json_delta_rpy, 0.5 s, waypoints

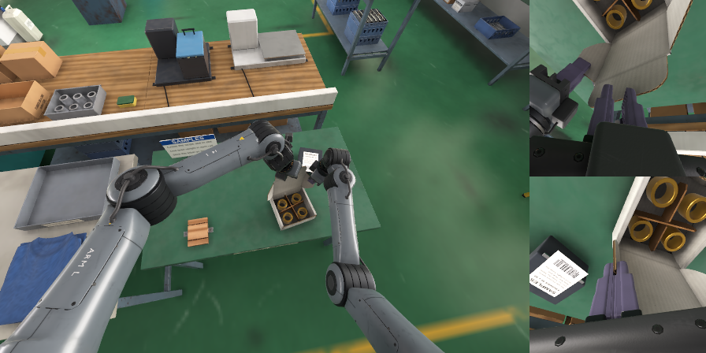R 595 -202 984, 12 16 -98, -79 61 1, 2. L 574 -94 1090, 25 -28 -93, 46 88 -14, 14. Base. Head 0 63. Camera 223 0 1745, 45 0 -89, 0 -100 0

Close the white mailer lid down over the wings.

{"right": {"position": {"x": 7.9, "y": -5.1, "z": -0.9}, "rotation": {"roll": 0.0, "pitch": 0.0, "yaw": 14.5}, "grip": 0.00}, "left": {"position": {"x": 67.0, "y": -26.9, "z": -16.0}, "rotation": {"roll": -12.3, "pitch": -8.9, "yaw": -13.9}, "grip": 0.00}, "base": {"forward": 0.0, "left": -0.1, "turn_left": 0.0}, "head": {"pan": -0.1, "tilt": 0.0}}
